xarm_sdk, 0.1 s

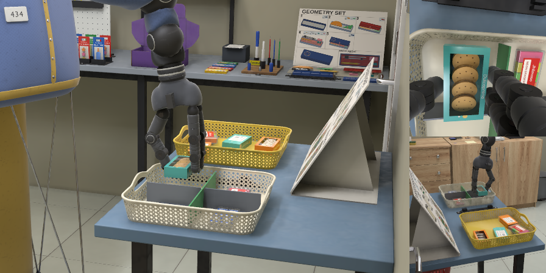R 834 -117 89, 19 8 -98, 89 41 20, 48, tips 0 -52 176, 15 19 190, -15 19 191. Base. Camera 1756 -1225 532, -60 76 -26, 78 62 2
arm.set_servo_cartesian([834.5, -117.0, 88.9, 168.4, 0.3, 114.6])
arm.set_gripper_position(269)
arm.move_thumb(0.0, -51.6, 176.5)
arm.move_index(15.2, 19.3, 190.2)
arm.move_middle(-15.2, 18.8, 190.7)
base.move(0.0, 0.0, 0.0)

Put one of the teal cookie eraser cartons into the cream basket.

arm.set_servo_cartesian([837.2, -119.6, 60.3, 168.6, 0.4, 115.0])
arm.set_gripper_position(187)
arm.move_thumb(0.0, -48.3, 176.3)
arm.move_index(15.2, 18.2, 190.0)
arm.move_middle(-15.2, 16.0, 190.6)
